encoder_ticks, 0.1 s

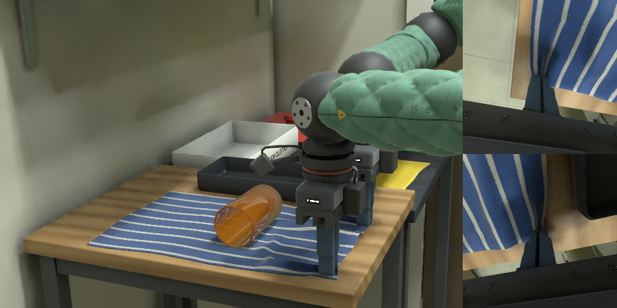R joints 51 -10 -98 95 51 -93 94, 363 378 874, 0 0 -100, 22 -97 0, 3. L joints -49 50 22 129 49 -83 30, 323 553 874, 0 0 -100, 22 -97 0, 2. Torso joints 870. Camera -97 1258 1260, 61 -74 -28, -78 -62 -4
2625,1937,932,3130,2630,992,3115,3,1495,2619,2302,3515,2610,1105,2390,2,870

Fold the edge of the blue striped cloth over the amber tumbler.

2644,1935,951,3138,2650,977,3112,6,1503,2633,2326,3527,2638,1079,2399,0,870
